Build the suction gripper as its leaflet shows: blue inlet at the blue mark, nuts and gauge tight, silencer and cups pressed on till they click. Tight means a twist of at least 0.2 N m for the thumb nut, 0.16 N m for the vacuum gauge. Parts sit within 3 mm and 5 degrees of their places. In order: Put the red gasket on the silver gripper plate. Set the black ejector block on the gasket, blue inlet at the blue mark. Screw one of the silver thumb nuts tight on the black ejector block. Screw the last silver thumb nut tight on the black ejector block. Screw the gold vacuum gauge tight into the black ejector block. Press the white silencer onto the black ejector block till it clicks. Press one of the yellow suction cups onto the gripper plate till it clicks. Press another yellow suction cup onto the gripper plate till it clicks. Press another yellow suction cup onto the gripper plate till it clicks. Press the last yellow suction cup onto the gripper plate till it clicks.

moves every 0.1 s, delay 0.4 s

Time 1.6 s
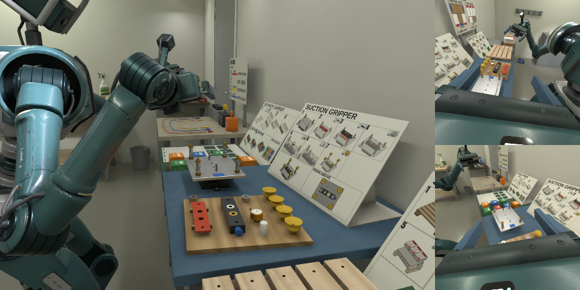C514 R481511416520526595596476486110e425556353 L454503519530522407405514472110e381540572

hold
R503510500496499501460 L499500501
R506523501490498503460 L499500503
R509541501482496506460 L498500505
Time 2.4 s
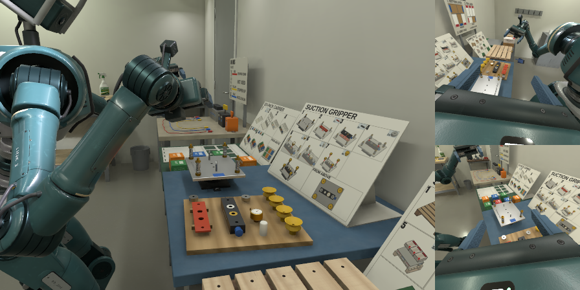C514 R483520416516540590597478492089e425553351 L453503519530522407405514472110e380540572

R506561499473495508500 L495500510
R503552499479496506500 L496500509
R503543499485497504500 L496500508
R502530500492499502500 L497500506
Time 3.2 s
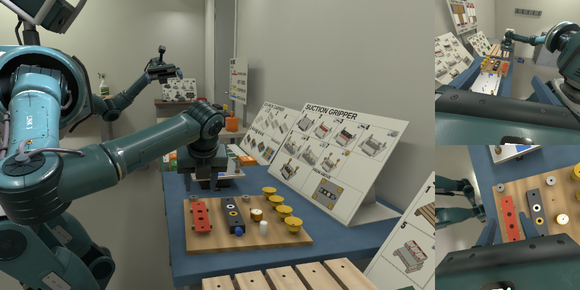C514 R489567417493588547599500515050e437533343 L450503527530522407405514472110e376540574

hold
R500504500
R499509501
R499515501
R500520501501500499500
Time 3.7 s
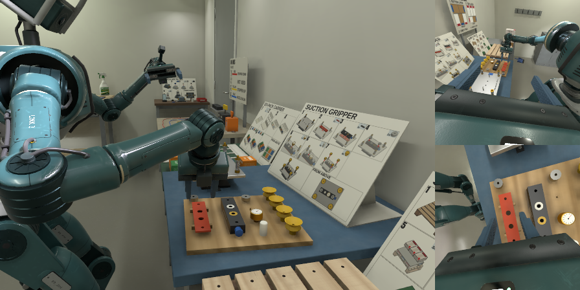C514 R489570417493588546599500515050e437533343 L449503527530522407405514472110e376540574

R500522501
R500520501
R500515500
R500509500
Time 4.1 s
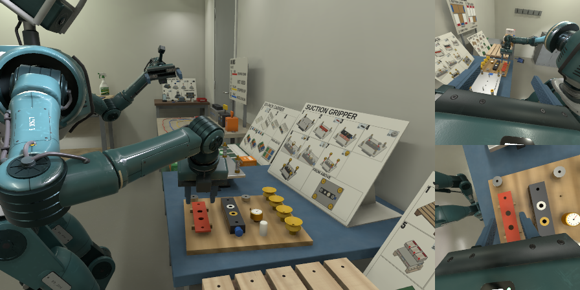C514 R489576417493588547599500515050e435535344 L449503527530522407405514472110e376540574

R500504500
hold
hold
R500500500500500500481
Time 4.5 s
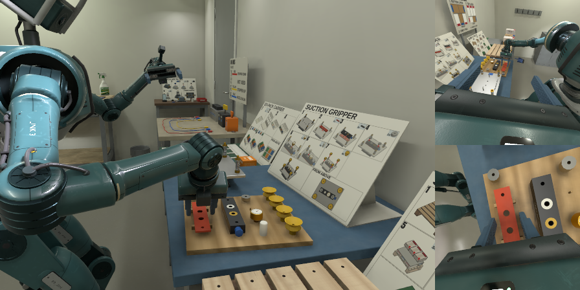C514 R489582417493588547599500515050e434538344 L449503527530522407405514472110e376540574

hold
hold
hold
hold
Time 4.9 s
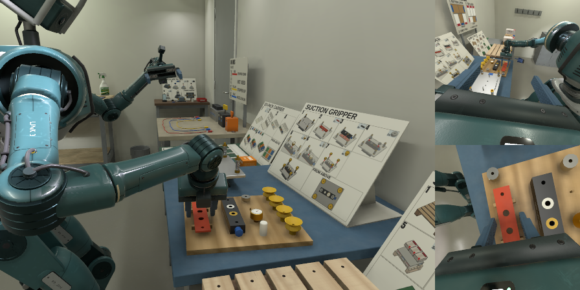C514 R489583417493588547599500515043e434538344 L449503527530522407405514472110e376540574

R499500500500500500493
R499500500500500500504
R500500500
hold
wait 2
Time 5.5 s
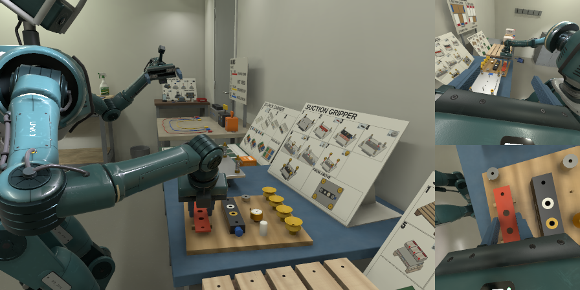C514 R489583417493588547599500515035e434538344 L449503527530522407405514472110e376540574

R500496500
R500489501
R500479504
R501470507
R502463515500499500500
R503459524
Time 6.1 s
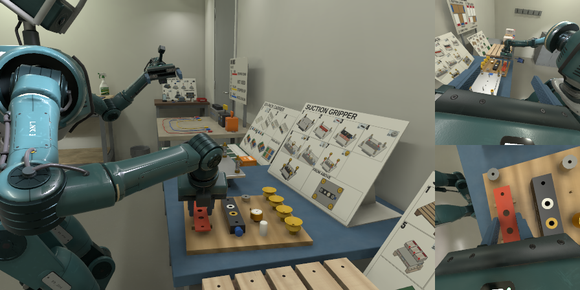C514 R489581418493588547599500515035e435537344 L449503527530522407405514472110e376540574

R504463532500499500500e530502520
R504469537500499500500e531514529
R505474544501498500500e534518537
R506477552e538517547
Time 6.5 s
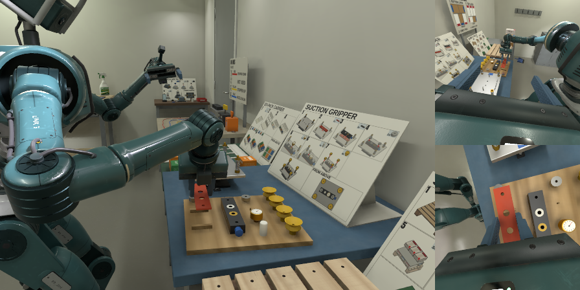C514 R490566424493588547599499515035e442532345 L449503527530522407405514472110e376540574

R506482559501498500500
R507488562500498499500
R507494564500498499500
R506500564501498499500
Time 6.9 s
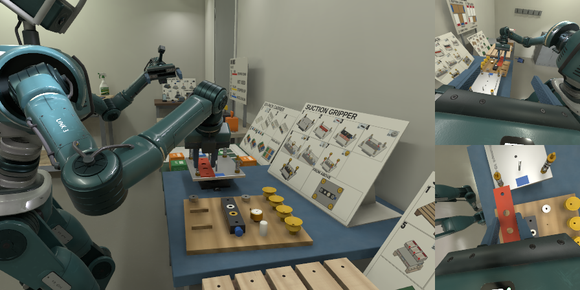C514 R491554442492588547598500518035e456539361 L449503527530522407405514472110e376540574

R506508560
R506515553501499500500
R504518541501499500500
R503516525
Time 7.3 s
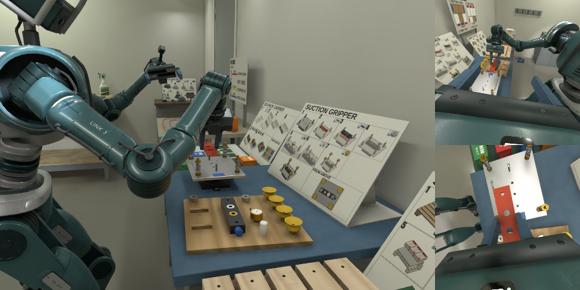C514 R493551469490588546598500521035e469541387 L449503527530522407405514472110e376540574

R502511512501500499500
hold
hold
hold
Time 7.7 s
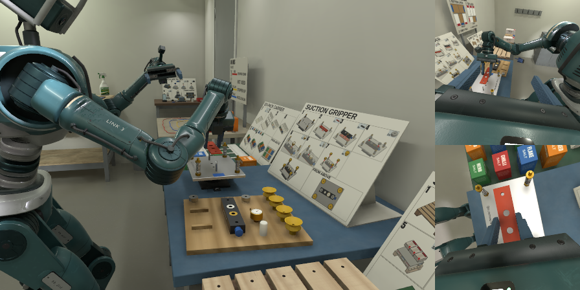C514 R495557487490588546597500523035e471543401 L449503527530522407405514472110e376540574

hold
hold
R500500499
hold
hold
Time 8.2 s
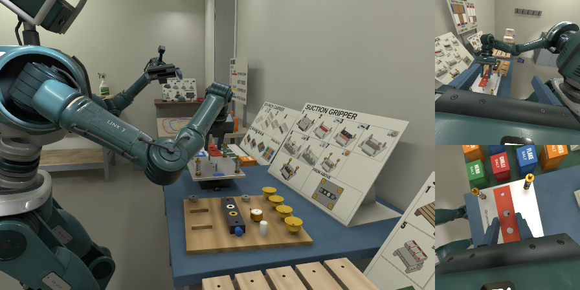C514 R495559488490588547597499523035e471543402 L449503527530522407405514472110e376540574

hold
R500502500
R500504500
R500507500
R501508500500500501500
R501510500e496506502
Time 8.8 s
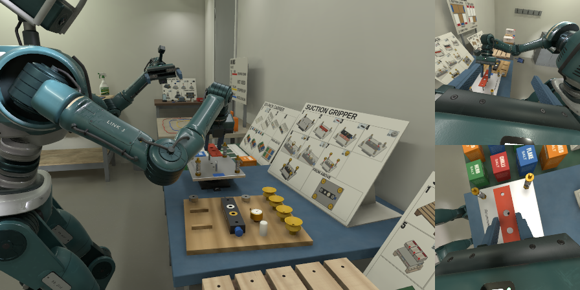C514 R495559488490588547597499523035e471543401 L449503527530522407405514472110e376540574

R500511500
R500513500
R500516500
R500516500
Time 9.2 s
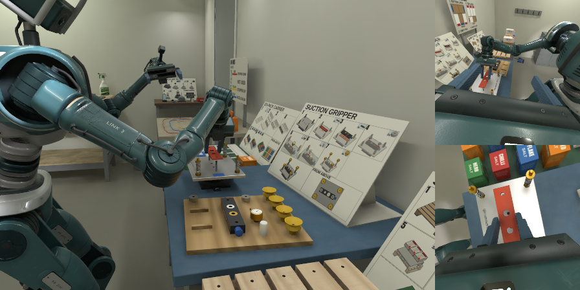C514 R495562488489588547597500523035e470545401 L449503527530522407405514472110e376540574

R500515500
R500511500
R500506500
R500503500
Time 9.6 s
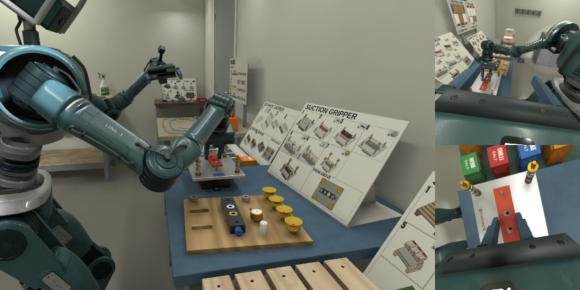C514 R495569488489588547597500523035e468548401 L449503527530522407405514472110e376540574

hold
hold
hold
R500500500500500500515
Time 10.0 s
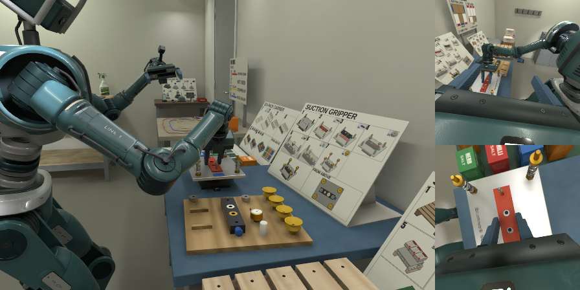C514 R495572488489588547597500523035e467549400 L449503527530522407405514472110e376540574

hold
hold
hold
hold
hold
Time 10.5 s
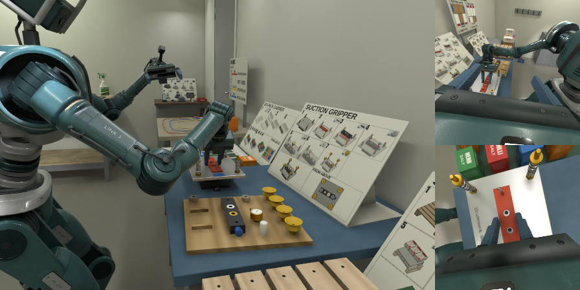C514 R495572488489588547597500522044e467549400 L449503527530522407405514472110e376540574

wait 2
R500496500
R500491499
R501483496
R502477491
R504474479
R506475466500501500500
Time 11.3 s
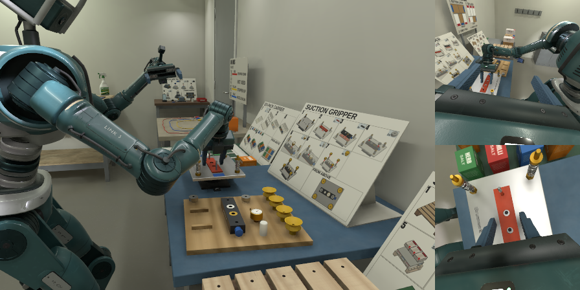C514 R495571488489588547597500523050e467548400 L449503527530522407405514472110e376540574

R510481452500502500500e497493466
R511488443499502500500
R511495439499502501500
R511500439500502501500
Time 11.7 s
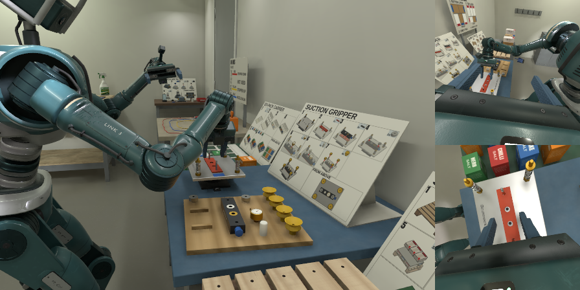C514 R497561482490588547598500522050e469544394 L449503527530522407405514472110e376540574

R512506439500502500500
R512510440500502500500
R511517442e477492464
R510523446499502500500e477493470
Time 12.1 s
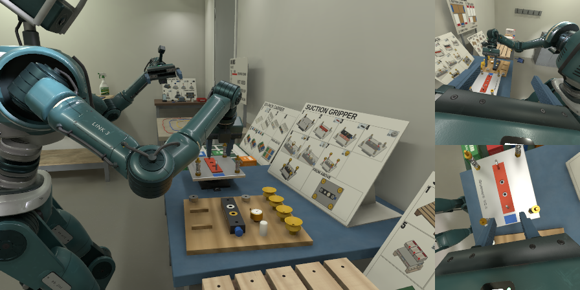C514 R502557457491588547598500519050e464541375 L449503527530522407405514472110e376540574

R508529455
R506531465
R503526480
R502518490500501500500
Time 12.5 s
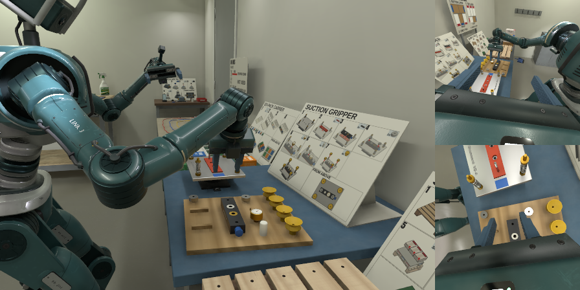C514 R507562432492588547599500516050e455537359 L449503527530522407405514472110e376540574

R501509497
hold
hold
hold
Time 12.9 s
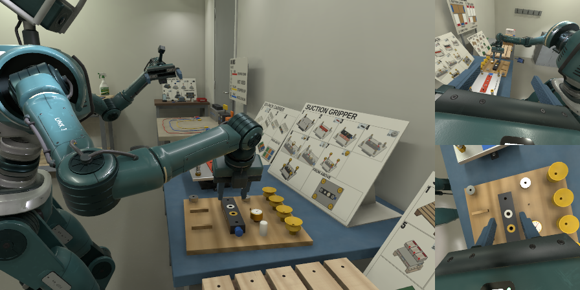C514 R509574420493588547599500515050e450536354 L449503527530522407405514472110e376540574

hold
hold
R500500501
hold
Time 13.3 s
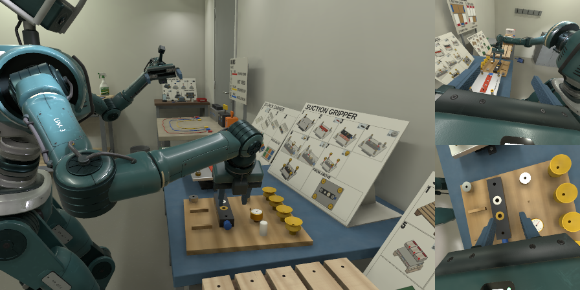C514 R509575419493588547599500514050e450536354 L449503527530522407405514472110e376540574

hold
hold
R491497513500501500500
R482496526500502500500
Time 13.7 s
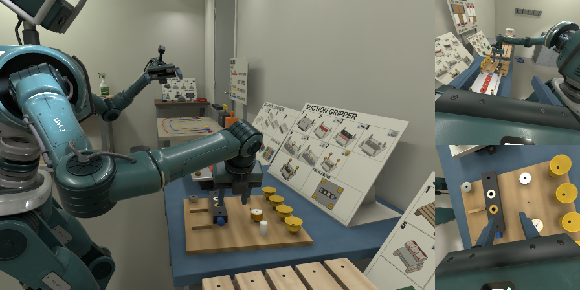C514 R509575420493588547599500514050e450537354 L449503527530522407405514472110e376540574

R478500530499503500500
R479503528
R487503518500501501500
hold
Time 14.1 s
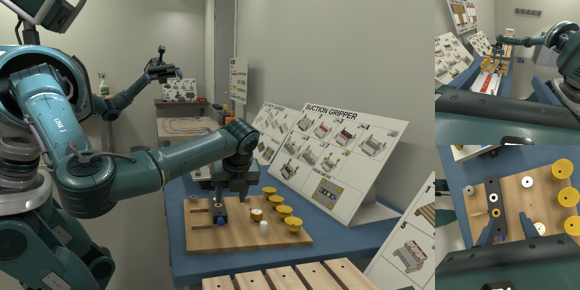C514 R506574425494588547599500513050e450537354 L449503527530522407405514472110e376540574

hold
hold
hold
hold
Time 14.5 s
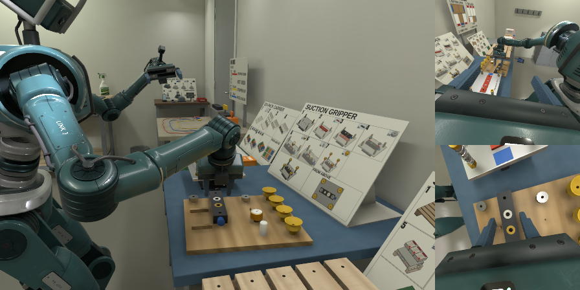C514 R500575433495589546599500511050e450539355 L449503527530522407405514472110e376540574

hold
R500500499
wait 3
R500505500500501499500
R500510500
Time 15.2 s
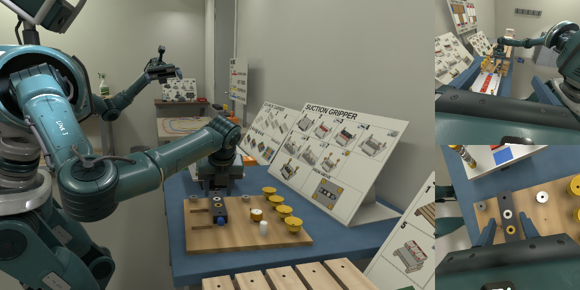C514 R500575432494588546599501511050e450539355 L449503527530522407405514472110e376540574

R500515500
R500518500
R500515501501500500500
R500509501
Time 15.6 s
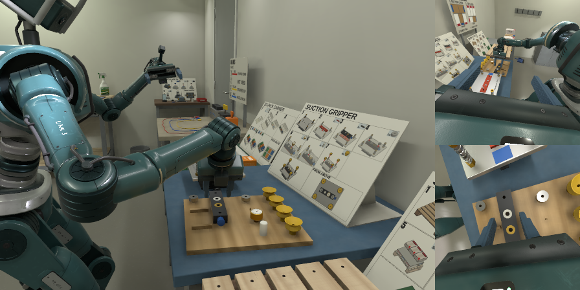C514 R500577432496588546599500510050e449539355 L449503527530522407405514472110e376540574

R500504500
hold
hold
R500500500500500500480
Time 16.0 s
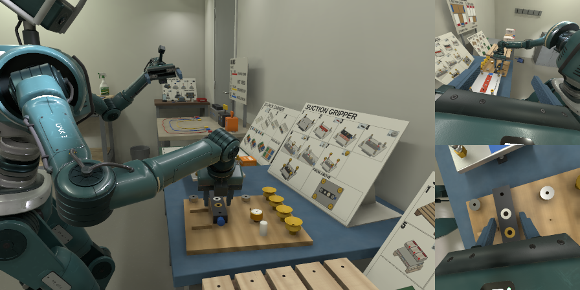C514 R500583433496588547599500510050e448541355 L449503527530522407405514472110e376540574

hold
hold
hold
hold
R500500500500500500493
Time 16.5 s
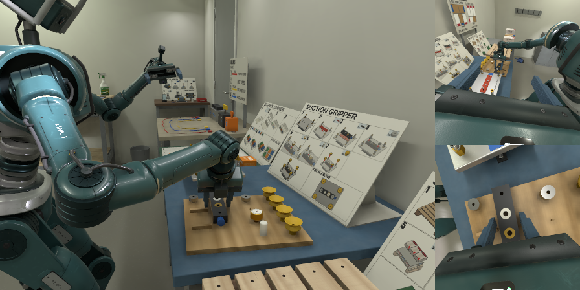C514 R500584432496588547599500510040e448541355 L449503527530522407405514472110e376540574

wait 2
R500495500
R500489501e502500501
R500477504
R499467508500499500500
R499459516
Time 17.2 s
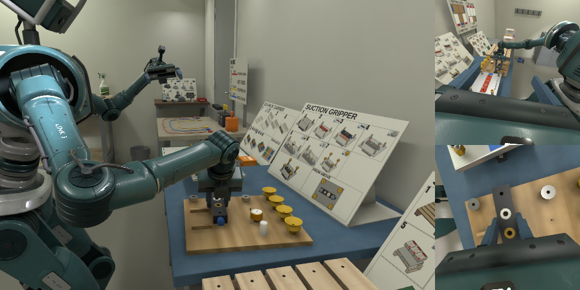C514 R500583432495588547599500510036e448541355 L449503527530522407405514472110e376540574

R499456526500498500500
R498459538500497500500
R497463547500497500500
R496471554500497500500
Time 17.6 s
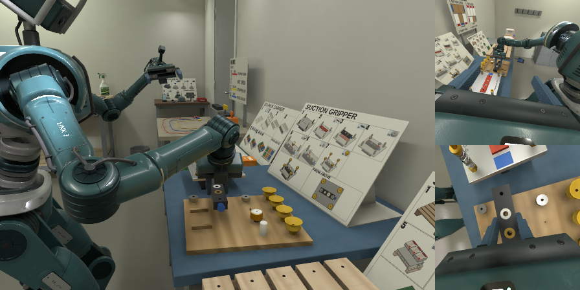C514 R500570436495588547599500511036e452539357 L449503527530522407405514472110e376540574

R496479558501497500500
R496489561501496500500
R496498561500496500500e516505554
R496508555500497500500
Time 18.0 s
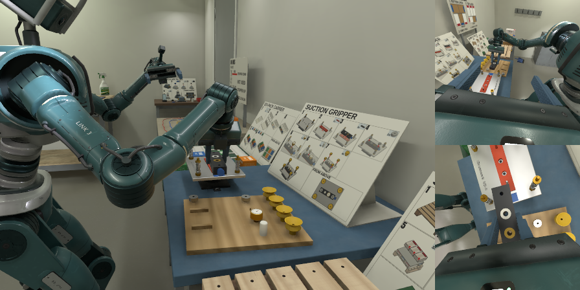C514 R498555455493588546599500515036e464540374 L449503527530522407405514472110e376540574

R496515546501497500500
R498516530
R499513516
R500508505
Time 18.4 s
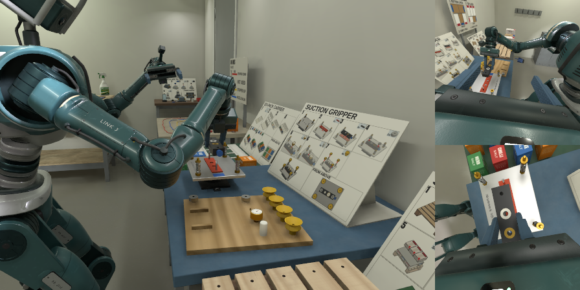C514 R496553480490589546598500520036e471541396 L450503527530522407405514472110e376540574

R500503501
hold
hold
R500501500
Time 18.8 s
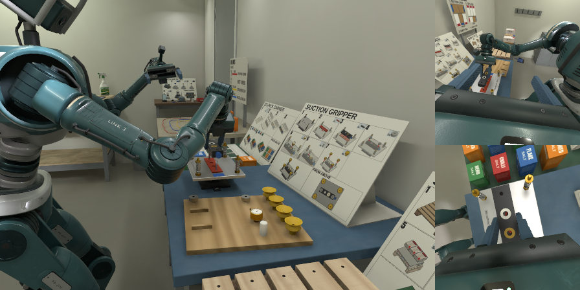C514 R495559489490588546598500522036e471543402 L449503527530522407405514472110e376540574

R500503499
R500505499500499499500
R499506500
R499509500
R500511500
R501513499
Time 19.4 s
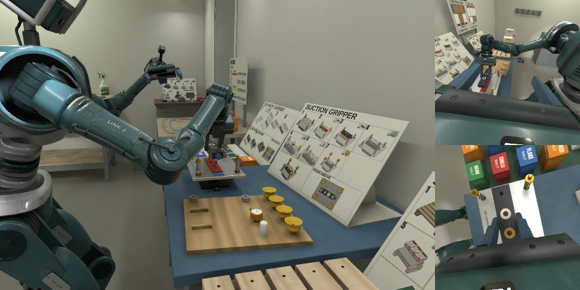C514 R495560489490588546598500522036e470544402 L449503527530522407405514472110e376540574

R500514499
R500513500
R500514500
R500508500
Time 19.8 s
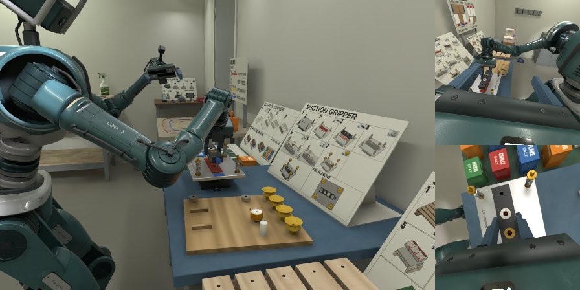C514 R495564489490588546597499523036e469545401 L449503527530522407405514472110e376540574

R500504500
hold
hold
R500503500498500500515
